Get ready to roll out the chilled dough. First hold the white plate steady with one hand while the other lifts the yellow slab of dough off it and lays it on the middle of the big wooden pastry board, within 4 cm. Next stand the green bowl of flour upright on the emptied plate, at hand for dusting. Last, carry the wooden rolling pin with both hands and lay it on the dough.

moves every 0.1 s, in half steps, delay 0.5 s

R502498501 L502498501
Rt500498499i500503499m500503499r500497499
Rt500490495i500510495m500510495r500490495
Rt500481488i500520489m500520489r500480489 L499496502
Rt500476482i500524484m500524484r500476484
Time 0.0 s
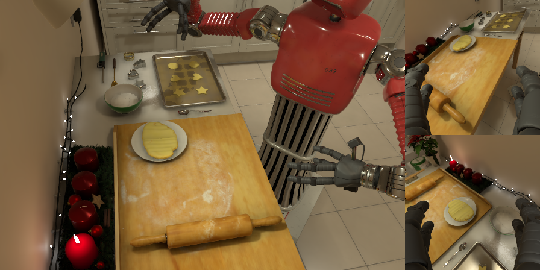C547 R475645504461552424415512552126t518426647i518574647m482574647r482426647e505683593 L579672384429542556570529566126t518574647i518426647m482426647r482574647e675691392

Ri500519486m500519486r500481486
Ri500511491m500511491r500489491
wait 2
R500500500i500499500m500499500r500501500 L499498502
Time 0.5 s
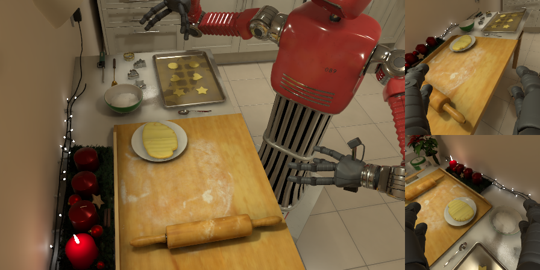C547 R476645504461552424415512552126t518412639i518587640m482587640r482413640e505683593 L579672384429542556570529566126t518574647i518426647m482426647r482574647e675691392

R495512490499494502500t500504503i500495503m500495503r500505503 L491500508502498501500t500496500i500504500m500504500r500496500
R488530477499486502500t500507506i500492505m500492505r500508505 L479504514504496501500t500493500i500508500m500508500r500492500
R479556462501476503500t500510509i500491506m500491506r500509506 L463508524506494502500t500490500i500510500m500510500r500490500
R474572450501470504500t500511509i500489507m500489507r500511507 L452510533508494502500t500490500i500510500m500510500r500490500
R471582440500466506500t500511508i500489507m500489507r500511507 L442514538510492503500t500491500i500510500m500510500r500490500
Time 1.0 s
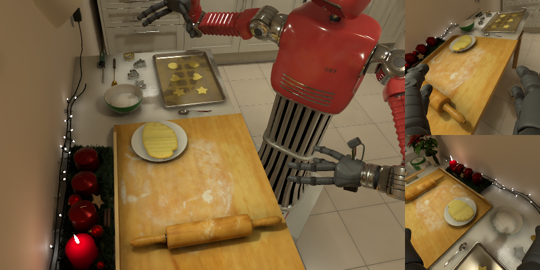C547 R476645504461552424415511552126t518399627i518601629m482601629r482399629e505683593 L579672384429542556570529566126t518574647i518426647m482426647r482574647e675691392

R470586438500464506500t500511507i500493504m500493504r500507504 L437516541511490504500t500493500i500510500m500510500r500490500
R470586438500464506500t500505503i500495503m500495503r500505503 L436518543511490504500t500495500i500511500m500511500r500489500
R470586436500462506500t500503502i500496503m500496503r500504503 L435520544511490504500t500495500i500511500m500511500r500489500
R470584436500464506500t500502501 L437518541511490504500t500494500i500511500m500511500r500489500
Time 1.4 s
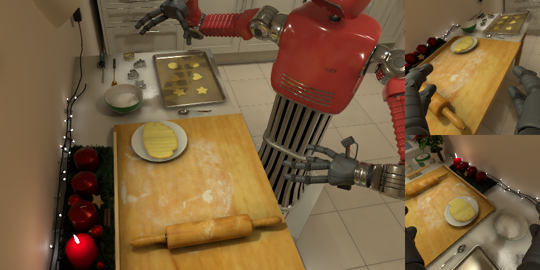C547 R473651499468552421410510543126t518406633i518594634m482594634r482406634e506686592 L574673387427541556568528568117t518567647i518434647m482434647r482566647e673693393

R473584435500462506500t500503502i500497503m500497503r500503503 L437520541511490504500t500493500i500511500m500511500r500489500
R482572438501464504500t500504501i500492503m500492503r500508503 L440518537510492503500t500492500i500512500m500512500r500488500
R490560438500466506500t500499500i500498501m500498501r500502501 L442518538510492503500t500491500i500512500m500512500r500488500
R499542445506474508500t500499500 L442520538510490503500t500491500i500512500m500512500r500488500
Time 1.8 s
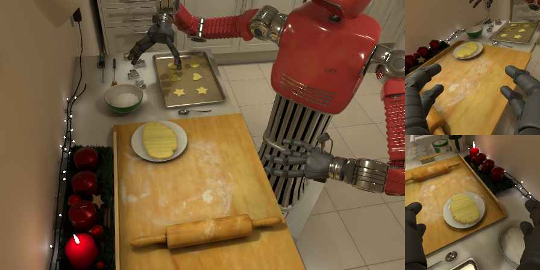C547 R467670486487552415402506519126t518418642i518584640m482584640r482416640e507690591 L561677395423535554563523574094t518556647i518446647m482446647r482554647e667699397

R508526454515480511500t500499500 L441522540510490503500t500491500i500512500m500512500r500488500
R513510466525490514500 L439522541510492503500t500491500i500512500m500512500r500488500
R514502475531498516500 L439524541508492502500t500491500i500512500m500512500r500488500
R515500480534502517500 L439524541508492502500t500490500i500511500m500511500r500489500
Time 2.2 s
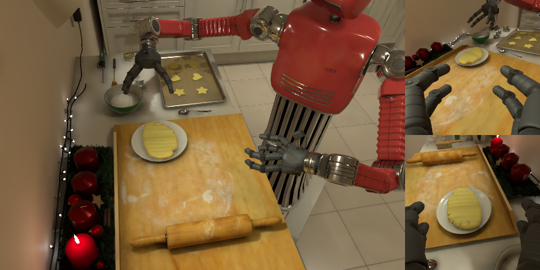C547 R463688472509552415400503491126t518421644i518579644m482579644r482421644e501686585 L547681403419529551557518580072t518548647i518460647m482460647r482540647e660705401

R515498480534502517500 L439524541508492501500t500489500i500506500m500506500r500494500
R517496478536500518500 L437526541508492501500t500489500i500505500m500505500r500495500
R518496476534500517500 L439528539508492502500t500489500
R520494477534502517500 L439528539508492502500t500494500
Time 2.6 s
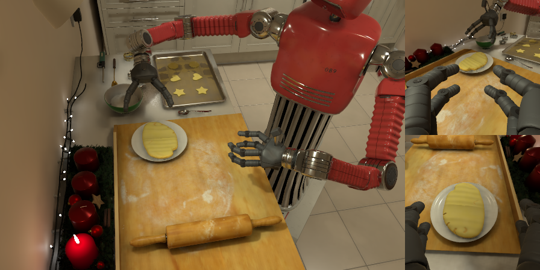C547 R464695462517562423403497476126t518421644i518579644m482579644r482421644e493679576 L534686411415524548552513585047t518537647i518474647m482474647r482526647e653710406

R522492478536502518500 L439528541508492502500t500494500
R524492476536502518500 L439528541508490502500t500497499i500505498m500505498r500495498
R524492476534500517500 L444530539508490501500t500498500i500500499m500500499r500500499
R524490478532500517500e493484422 L449524534506492500500t500499500
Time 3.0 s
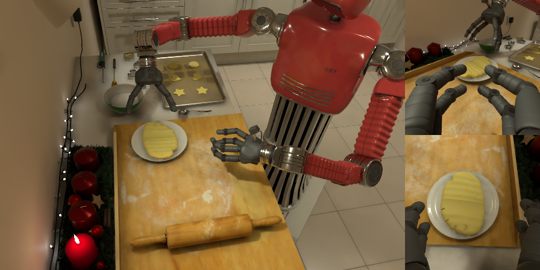C547 R467696458508581442404491475126t518421644i518579644m482579644r482421644e488676565 L520692420413520544547509588024t518524647i518484647m482484647r482516647e644713413

R523490482527500515500e495472437 L460518527504494501500t500499500i500498501m500498501r500502501
R516492488520500511500e496472459 L473512519504496501500
R510494495511500506500e497478478 L486506512
hold
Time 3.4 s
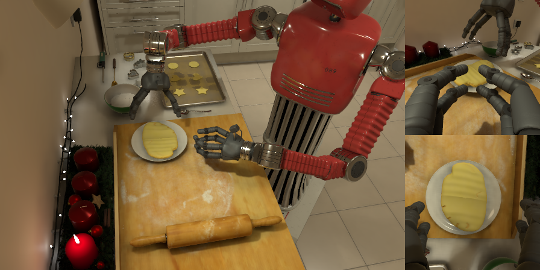C547 R470696454498592461405486473126t518421644i518579644m482579644r482421644e485677547 L508698427410517541542505590014t518516647i518486647m482486647r482514647e635716421

L499500502
R502496501500500500500
hold
hold
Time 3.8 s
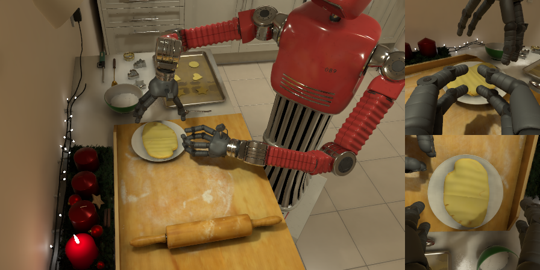C547 R474695449486598483406481470126t518421644i518579644m482579644r482421644e484672533 L498703433408514537537500593012t518514647i518486647m482486647r482514647e629717427

hold
L501496503
R501494503 L501494503
L501494503
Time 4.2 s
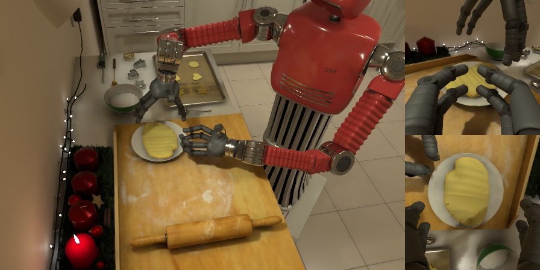C547 R475695449485598486407481470126t518421644i518579644m482579644r482421644e483671532 L497704434408514537537500593012t518514647i518486647m482486647r482514647e628718428

hold
hold
R499520496506500496500e499496496 L494512500
R497544489510500488500e500492487 L486526498
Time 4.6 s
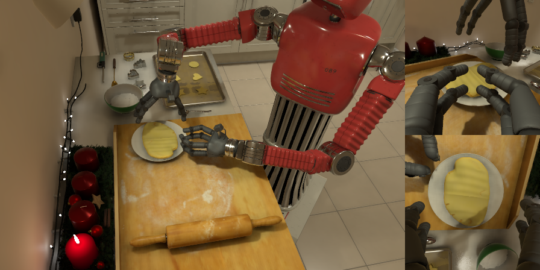C547 R475695449485598486407481470126t518421644i518579644m482579644r482421644e483671532 L497704434408514537537500593012t518514647i518486647m482486647r482514647e628718428

R493560483516500484500e501492477 L486532498
R491566482516500482500e504498468 L490526499
R494562487512500487500 L496520499
R497554491507500492500 L498514499
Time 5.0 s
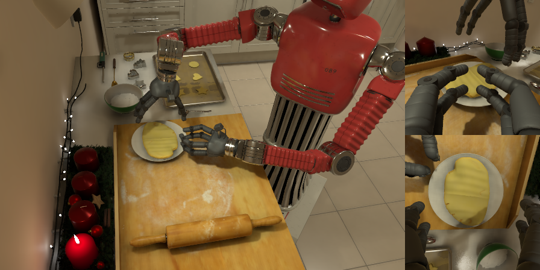C547 R475694449485598486407481470126t518421644i518579644m482579644r482421644e483671532 L497703434408514537537500593012t518514647i518486647m482486647r482514647e628718428

R499542497504500495500 L500514500
R500532500 L501512503
R500522500 L501506503
R502516501
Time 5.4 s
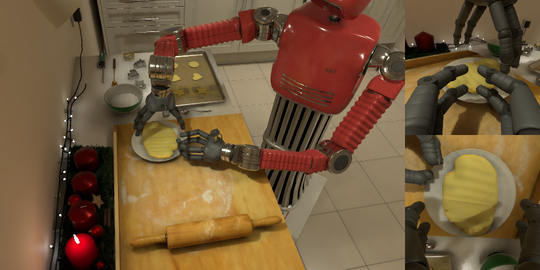C547 R474707446496600496405495468126t518421644i518579644m482579644r482421644e484669527 L494710434408514537537500593012t518514647i518486647m482486647r482514647e627718430

R501506503
hold
R499502502
hold
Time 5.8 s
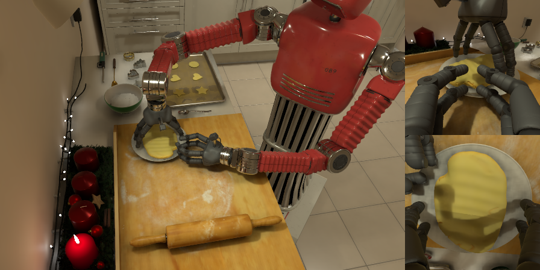C547 R473717445500600500405500468126t518421644i518579644m482579644r482421644e485673525 L494713433408514537537500593012t518514647i518486647m482486647r482514647e627718431

Rt500505503i500498501m500498501r500502501
Rt500508503i500495503m500495503r500505503 L500500500m500501499
R499504502t500511502i500491503m500492502r500509502 L500502500
R499508502t500510501i500488503m500489502r500511502
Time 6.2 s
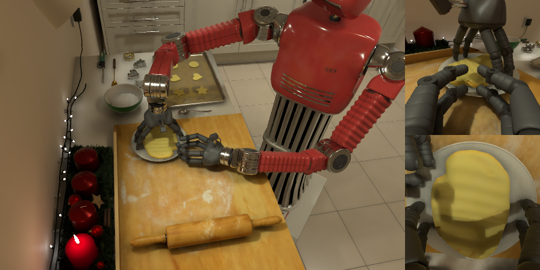C547 R473719445500600499405499468126t518421644i518580643m482579644r482421644e485674525 L494714433408514537537500593012t518514647i518486647m482486647r482514647e627718431

R499510502t500505500i500487502m500489501r500511501
R499510502m500490500r500512501 Lr500500499
R500512500i500491501m500490500r500513501 Lm500501500
Rt500506501i500490501m500489500r500514501
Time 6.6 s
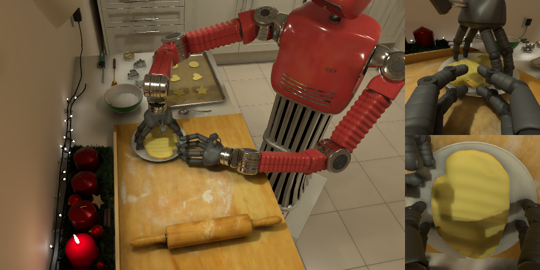C547 R473719445500600499405499468126t518424646i518579644m482577645r482423645e485674526 L494714433408514537537500593012t518514647i518486647m482486647r482514647e627718431

R501512503t500509500i500487501m500488500r500505501
Rt500512501i500485502m500487501r500501501
Rt500512501i500486501m500499501r500500501
R500508500t500508502i500485501 Lr500500501
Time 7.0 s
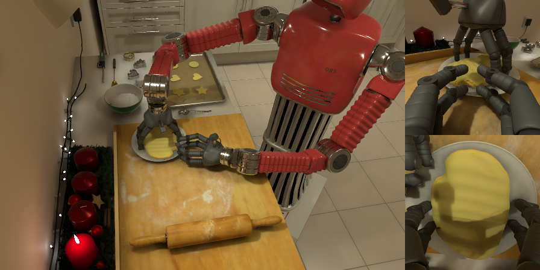C547 R473719445500600499405499468121t518432646i518570645m482565647r482433646e485674526 L494714433408514537537500593012t518514647i518486647m482486646r482514647e626718431

Rt500503501i500492501m500491501r500510502 Lm500501500
Rt500515502i500476501m500472500r500527502
Rt500527501i500461497m500456495r500544499
Rt500532500i500455494m500453493r500548497
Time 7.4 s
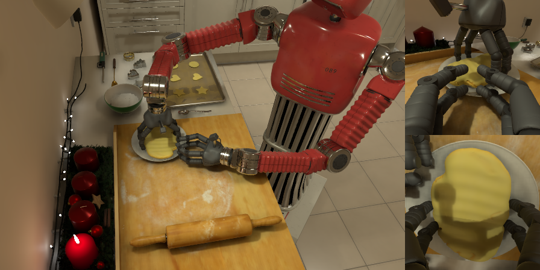C547 R473720445501600499405500468111t518435645i518562645m482558646r482437646e485674526 L494714433408514537537500593012t518514647i518486647m482486647r482514646e626718431

Rt500530498i500459492m500459491r500545494
Rt500528495i500465490m500466490r500543491
Rt500524494i500473490m500476491r500534490 Lr500499500
Rt500523494i500481493m500484495r500520493
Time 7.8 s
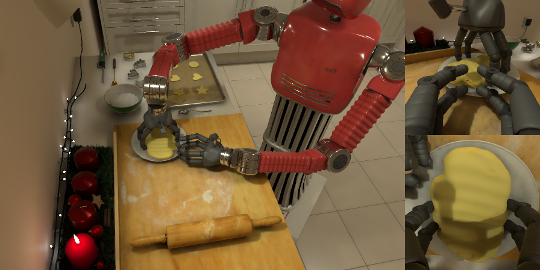C547 R473720445500600499405500468099t518439646i518555646m482556646r482438646e485674525 L494714433408514537537500593012t518514647i518486647m482486647r482514647e626718431

Rt500515497i500490499m500494501r500507499
R499500502t500503501i500502504m500504506r500494504
Rt500497504i500507506m500508507r500490506
Rt500497503
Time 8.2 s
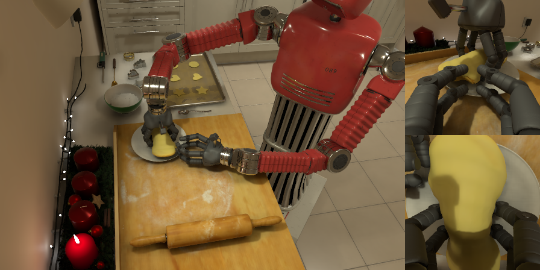C547 R474720445501600500405501468037t518464646i518518642m482513640r482478644e485674525 L494714433408514537537500593012t518514647i518486647m482486647r482514647e626719431

Rt500496503i500504503m500505503r500493503 Lr500499499
R500498500i500503502m500504502r500494502
R498486499
R496476499
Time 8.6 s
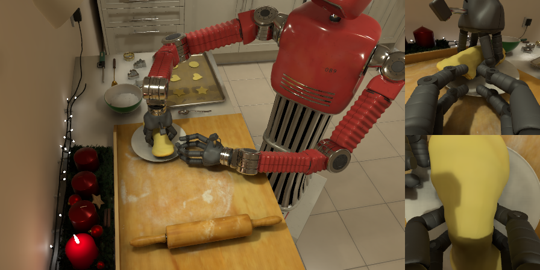C547 R473721445501600500405501468010t518481642i518508641m482505640r482490641e485675525 L494714433408514537537500593012t518514647i518486647m482486647r482514647e626719431

R495466496
R493460496499498502500
R489458494499496504500 L501500503
R486450491496494505500
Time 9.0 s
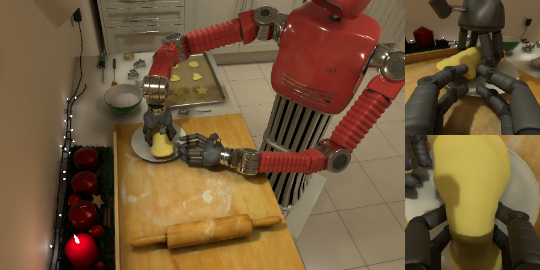C547 R473720445500600499405500468021t518478646i518515645m482512645r482482645e485674525 L494714433408514537537500593012t518514647i518486647m482486647r482514647e626718431

R482442490494490506500
R478440489494488506500 Lm500499500
R480448489494488506500
R486460491496492505500
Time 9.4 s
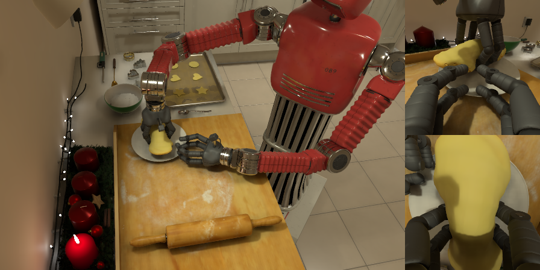C547 R472715444500600500405500468027t518475647i518518647m482515646r482478646e485672524 L494714433408514537537500593012t518514647i518486647m482487647r482514646e627719431

R495476496 Lr500500501
hold
hold
hold
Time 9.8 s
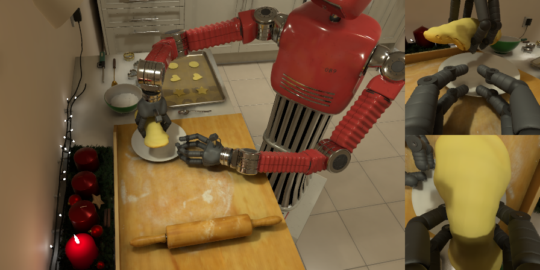C547 R468704442496600496408495462027t518475647i518518647m482515646r482478646e485668522 L494714433408514537537500593012t518514647i518486647m482486647r482514646e627719431

R514492475497492501500e504492482
R530490447497482503500e509490459
R542488421496476505500
R547488412496472505500 Lr500501499
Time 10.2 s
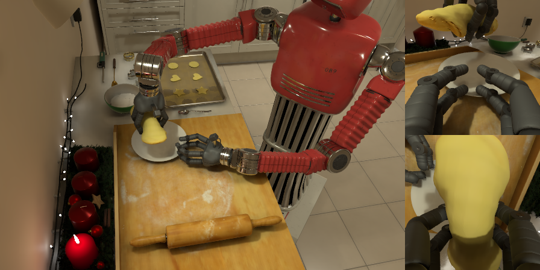C547 R466700440494600494409492459027t518475647i518518647m482515646r482478646e484666521 L494714433408514537537500593012t518514647i518486647m482486646r482514647e627719431

R553488412496470505500
R559490414494470504500
R567496416494470504500
R572500420494468506500
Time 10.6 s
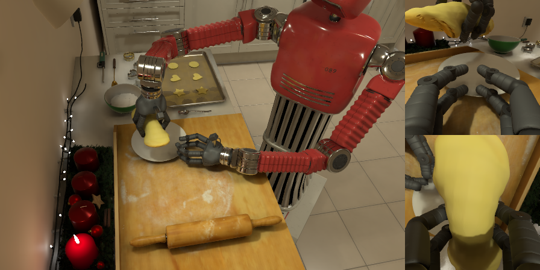C547 R469699435493600493412491453027t518475647i518518647m482515646r482478646e485665517 L494714433408514537537500593012t518514647i518486647m482486646r482514647e627718431

R575506430494470506500e532498447 Lm500500501
R576510434494470504500e533498450 Lr500500501
R571518441496472505500
R560526450496474505500
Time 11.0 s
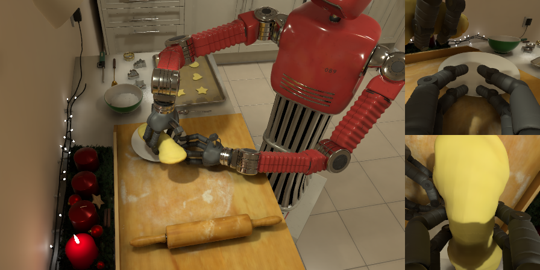C547 R479698416492599489424487436027t518475647i518518647m482515646r482478646e491663501 L494714433408514537537500593012t518514647i518486647m482486646r482514646e627719431

R541536469497484503500
R522540484
R508544494
R504546499
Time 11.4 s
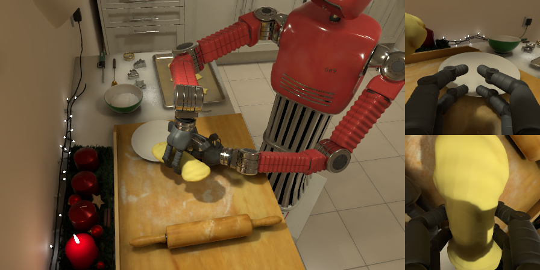C547 R495700400491598484441482421027t518475647i518518647m482515646r482478646e498663489 L494714433408514537537500593012t518514647i518486647m482486647r482514646e627719431

R501540503 Lm500500499
R499534502i500499500
R499518502t500495501i500507501m500509502r500493501
Rt500482501i500523501m500525502r500479501
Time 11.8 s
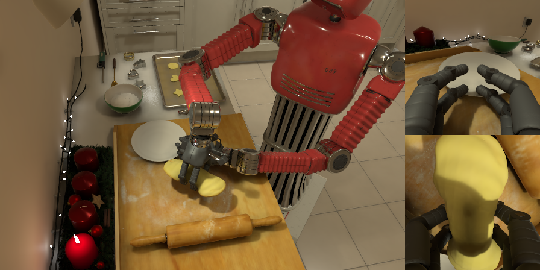C547 R504708392491598481452479415027t518475647i518518647m482515646r482478646e503667483 L494714433408514537537500593012t518514647i518486647m482486647r482514647e627719431

Rt500475499i500532499m500535500r500471500
Rt500478498i500530498m500530498r500474499
Rt500485498m500518498r500481498
Rt500495500i500507499m500507499r500491499 Lm500499501
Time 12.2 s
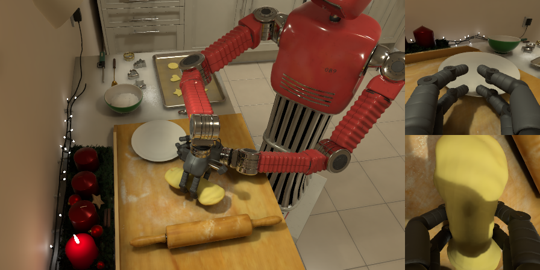C547 R504717392491598481451479415027t518475647i518518647m482515646r482478646e504672484 L494714433408514537537500593012t518514647i518486647m482486647r482514647e627719431

Rt500500501i500501500 Lr500501499
hold
hold
Rt500501500r500499500
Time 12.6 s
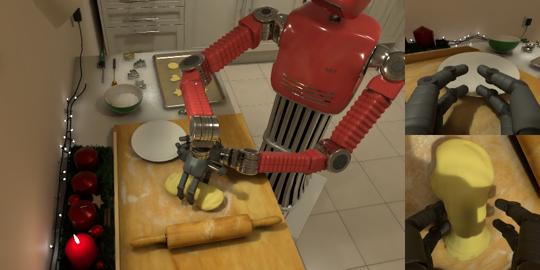C547 R504719392491598481451479415072t518454647i518542648m482541648r482456648e504672484 L494714433408514537537500593012t518514647i518486647m482486646r482514647e627719431

hold
hold
R501474503498502499500r500499500 L515488513r500500501
R503450503498504499500r500501500 L533476523
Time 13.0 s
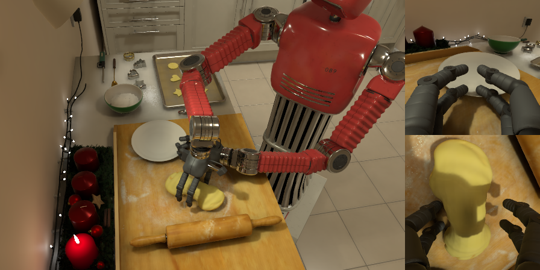C547 R504718392491598481451479415091t518446647i518554647m482553647r482445646e504672484 L494714433408514537537500593012t518514647i518486647m482486647r482514646e627719431

R502424507498506499500e489462501 L548468526502502501500m500501500e544516487
R498416514499510497500r500502500 L558466521504504501500
R486428531497518497500 L575470507507510498500
R474452548495526496500t500498500i500502500m500503500r500499501 L591474498509514497500t500502500i500499500m500499500r500501500
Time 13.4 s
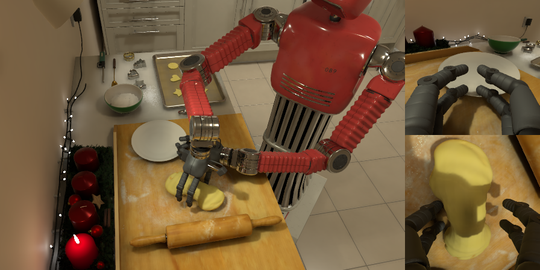C547 R504718392491598481451479415090t518447647i518553647m482553647r482445646e504672484 L494714433408514537537500593012t518514647i518486647m482486647r482514646e627719431

R463470562493532496500t500494500i500505500m500506500r500495500 L598472489511516497500t500505500i500495500m500495500r500505500
R458482573493534496500t500491500i500508500m500509500r500492500 L602474489511518497500t500508500i500492500m500492500r500508500
R455488576494536494500t500489500i500510500m500511500r500490500 L600470482511520497500t500510500i500489500m500489500r500511500
R454488578494536494500t500489500i500511500m500511500r500489500 L598468477513520498500t500511500i500488500m500488500r500512500
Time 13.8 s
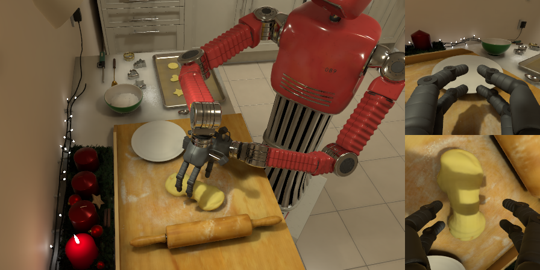C547 R504705393491598480447479418090t518447647i518553647m482553647r482446646e502666484 L503709438408514538538499592012t518514647i518486647m482486647r482514647e635722429

R454486578494536494500t500491500i500512500m500511500r500489500 L591464464513518498500t500509500i500490500m500490500r500510500
R456486578494536494500t500490499i500511499m500511499r500489499e471504579 L581464457510514495500
R457490576494536494500t500490497i500511497m500511497r500489497e474498576 L562464457500500487500
R455490576493536496500t500490495i500510495m500510495r500489495 L544466460489488482500
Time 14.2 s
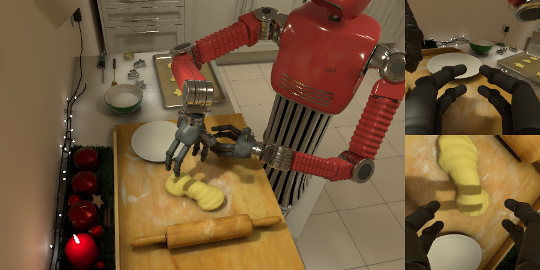C547 R497698405489597478430477432100t518442647i518558647m482558647r482442647e494666496 L523704436413513548547491588021t518519647i518482647m482482647r482518647e650724424

R454490578493536496500t500489493i500511493m500511493r500489493 L534466458482480477500
R454490578494536494500t500487492i500511492m500511492r500489492 L529466455482478477500
R455492576494536494500t500488491i500512491m500512491r500488491 L524466451482478477500
R457494575493536496500i500509494 L521466448482478477500
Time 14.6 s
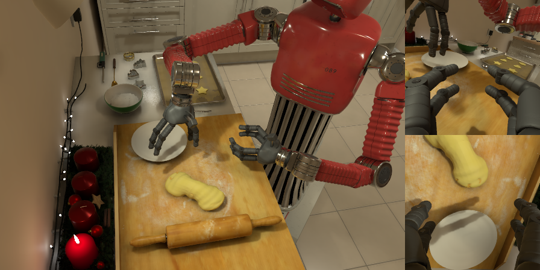C547 R487696422488596476414477455126t518428647i518573646m482573647r482427646e487668512 L542698429420511559557482581044t518530647i518470647m482470647r482530647e662722418

R457496575493536496500i500506496 L518464445482478477500
R458496573494536494500 L516464444484478478500
R456496572494536494500 L513464441483478476500
R458498571494536494500 L512466443483478476500
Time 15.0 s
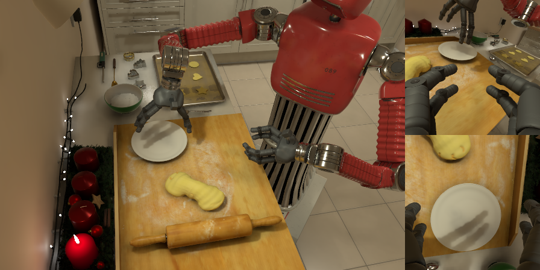C547 R478695436485595474405478477126t518416641i518583641m482584641r482416641e483668529 L550692421417527548545483587046t518531647i518469647m482469647r482531647e670714407

R458498573493536496500 L513462441482478477500
R458498573493536496500e510474573 L514464444482478477500
R458500571494536494500 L514464444482478477500
R458500573494536494500 L513464441482476477500
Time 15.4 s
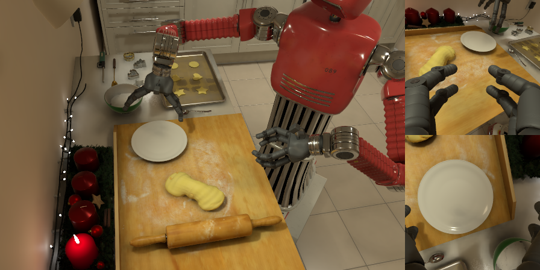C547 R468694453481595473402483508126t518406633i518594634m482593634r482407634e483668545 L554685407417548528526489596046t518531647i518469647m482469647r482531647e671702398

R457502575493536496500 L513464441482476477500
R458500573493536496500 L512466443483478476500
R458500571493536496500 L511466445483478476500
R459500569493534496500 L510468449484480478500
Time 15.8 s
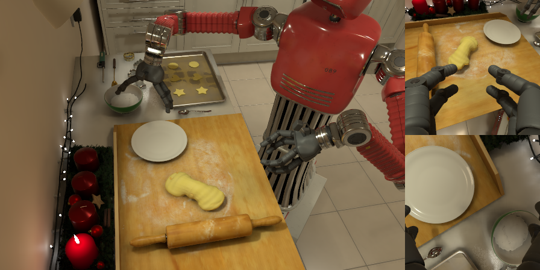C547 R460694466478594474406487531126t518406633i518594633m482593634r482407634e484664560 L556680396422562510511497599046t518531647i518469647m482469647r482531647e668689391

R463500562493530496500 L510474457487484483500
R472500550495524496500 L507480471489488488500
R481500532497516497500 L504486482494492494500
R492498518499508497500 L502490492497496497500
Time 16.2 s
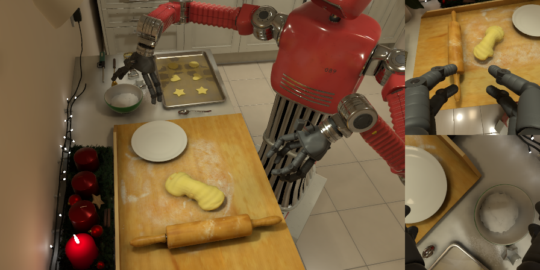C547 R449695484475594476419493559126t518406633i518594633m482593634r482407634e488658574 L560673381436576487493511599046t518531647i518469647m482469647r482531647e663677387

R498496508500504500500
R499496502 L502496501
hold
hold
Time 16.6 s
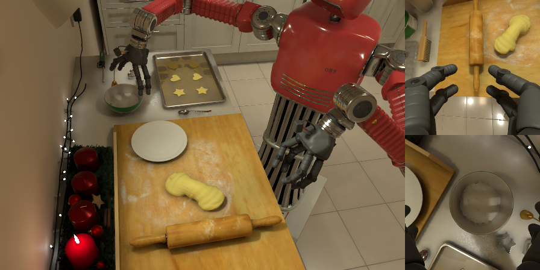C547 R441695496472593477434499575126t518406633i518594633m482593634r482407634e492652583 L562668371449581472483522596046t518531647i518469647m482469647r482531647e658668385

R492518498
R485540495 L502496501
R477558493500502500500
R477560493
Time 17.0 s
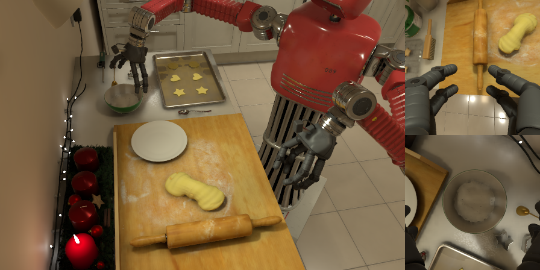C547 R440696499472593478438500578126t518406633i518594633m482593634r482407634e493651584 L562667370450582470482524595046t518531647i518469647m482469647r482531647e658666385

R485548495
R492538499
R496530501
R498526499
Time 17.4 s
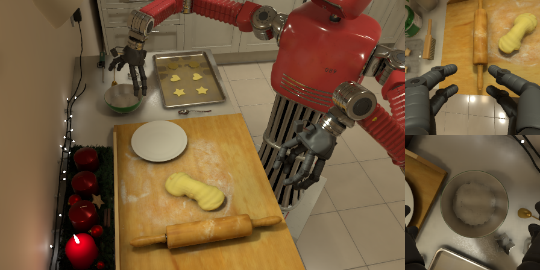C547 R438700498472593478437500578126t518406633i518594633m482593634r482407634e492652583 L562667370450581470482524595046t518531647i518469647m482469647r482531647e658666385

R500514500
hold
R501498503
Rt500502501i500498501m500498501r500502501
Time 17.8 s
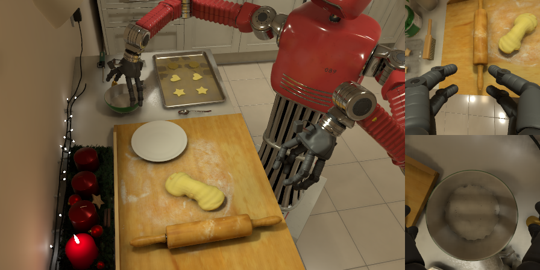C547 R434711496472593478438500579126t518406633i518594633m482593634r482407634e491656581 L562667370450582470482524595046t518531647i518469647m482469647r482531647e658666385

Rt500505504i500495504m500494504r500506504
Ri500495504
Ri500496503m500495504r500504504
Rt500504503i500495503m500496503r500504503
Rt500504503i500493504m500496503r500505503
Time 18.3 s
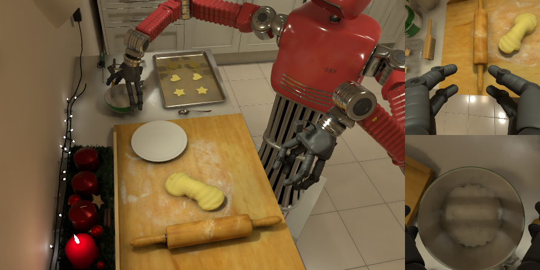C547 R434715496472593478438500579126t518406633i518594633m482593634r482407634e491656581 L562667370450581470482524595046t518531647i518469647m482469647r482531647e658666385

Rt500504503i500494504m500495503r500502501
Rt500504503i500495503m500496503
Rt500504503i500496503m500496503
Rt500504503i500496503m500496503
